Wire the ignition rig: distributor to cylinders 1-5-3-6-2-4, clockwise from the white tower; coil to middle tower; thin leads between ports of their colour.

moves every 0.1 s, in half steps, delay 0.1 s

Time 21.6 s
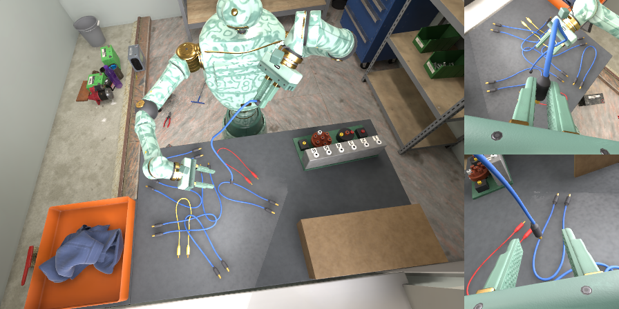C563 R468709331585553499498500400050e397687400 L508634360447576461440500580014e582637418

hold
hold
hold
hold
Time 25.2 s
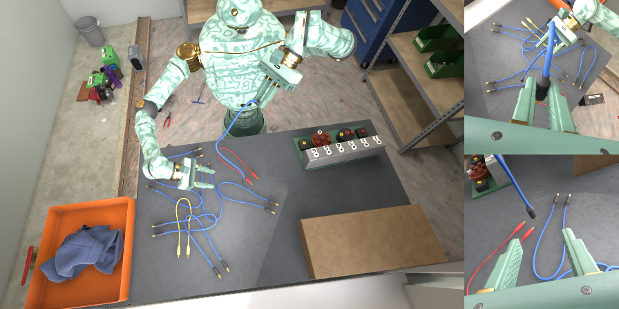C563 R468709331585553499498500400050e397687400 L508634360447576461440500580014e582637418

hold
hold
hold
hold
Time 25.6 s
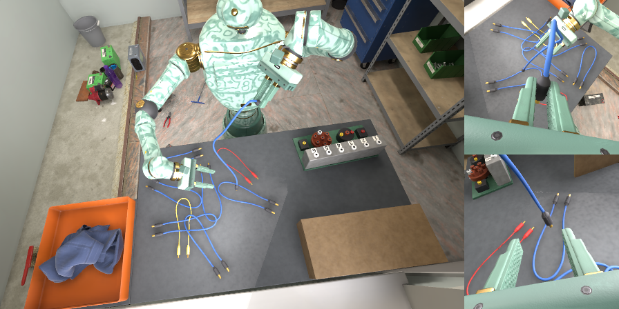C563 R468709331585553499498500400050e397687400 L508634360447576461440500580014e582637418

hold
hold
hold
hold
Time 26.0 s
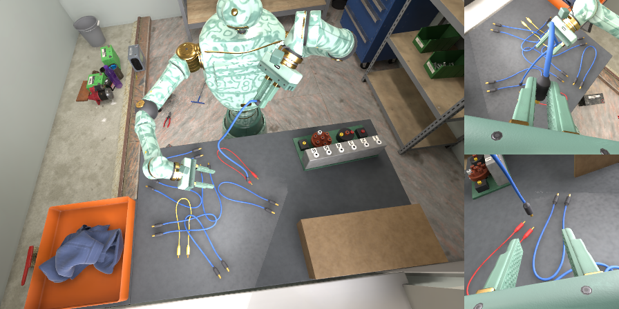C563 R468709331585553499498500400050e397687400 L508634360447576461440500580014e582637418

hold
hold
hold
hold
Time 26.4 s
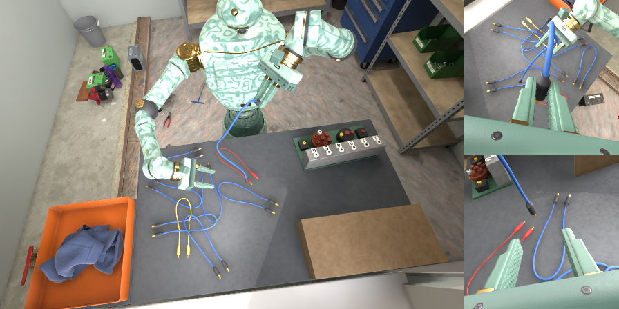C563 R468709331585553499498500400050e397687400 L508634360447576461440500580014e582637418

hold
hold
hold
hold
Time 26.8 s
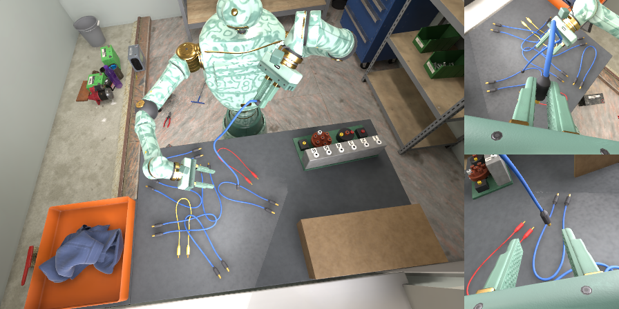C563 R468709331585553499498500400050e397687400 L508634360447576461440500580014e582637418

hold
hold
hold
hold
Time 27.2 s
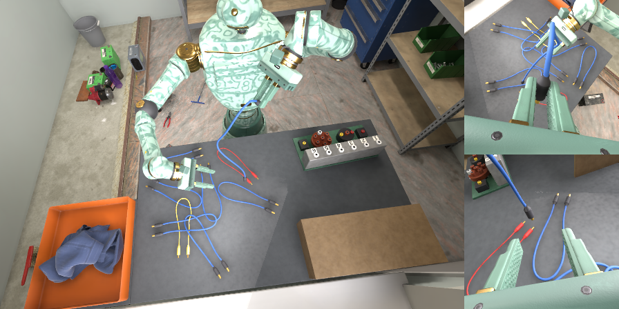C563 R468709331585553499498500400050e397687400 L508634360447576461440500580014e582637418

hold
hold
hold
hold
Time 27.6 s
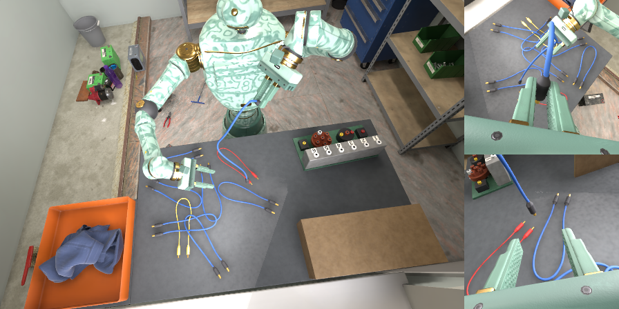C563 R468709331585553499498500400050e397687400 L508634360447576461440500580014e582637418

hold
hold
hold
hold
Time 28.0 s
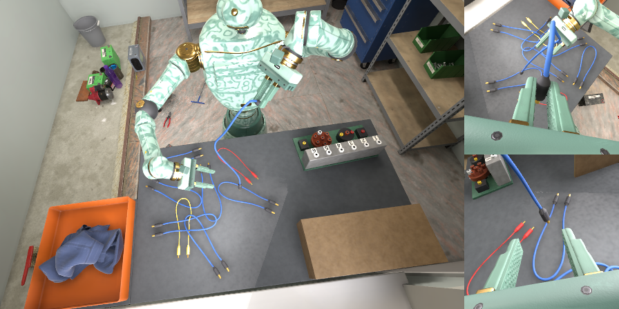C563 R468709331585553499498500400050e397687400 L508634360447576461440500580014e582637418

hold
hold
hold
hold
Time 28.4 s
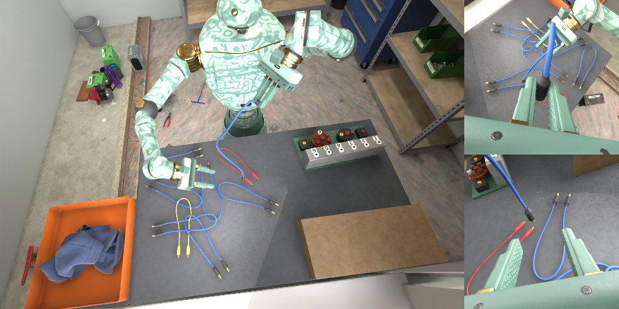C563 R468709331585553499498500400050e397687400 L508634360447576461440500580014e582637418

hold
hold
hold
hold
